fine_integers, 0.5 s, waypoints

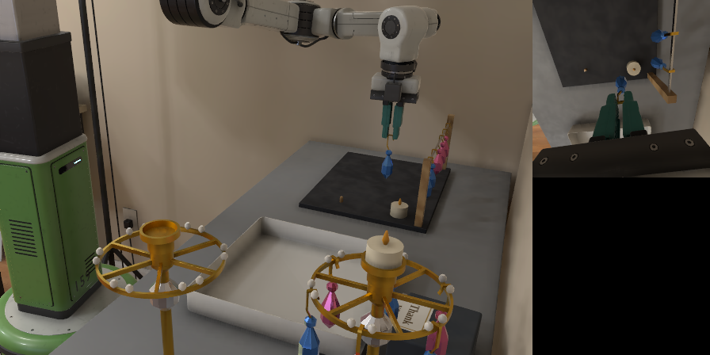R 722 126 1008, 1 0 -100, 100 -8 1, 11. Base. Camera 758 -1019 1367, -24 89 -39, 96 27 1
72213,12572,100833,23095,21262,101,1122,0,0,0

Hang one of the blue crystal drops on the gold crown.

62892,-4806,102255,21916,22448,51,755,-2,2,2
